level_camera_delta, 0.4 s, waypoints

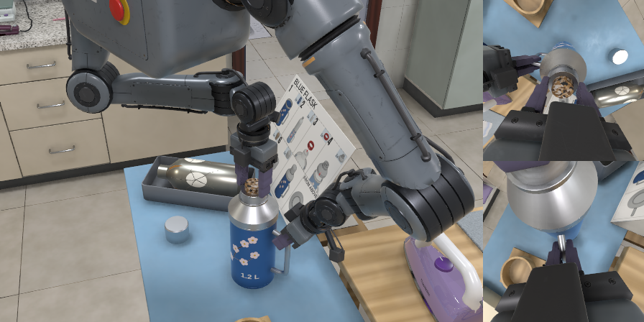R 87 867 886, -46 82 35, 63 1 78, 13. L 22 748 940, 0 100 0, -74 0 68, 54. Base. Camera 1030, 0 59 81, 100 1 0

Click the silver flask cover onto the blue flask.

R500500500500500500488 L495467503500500500499 B500500500
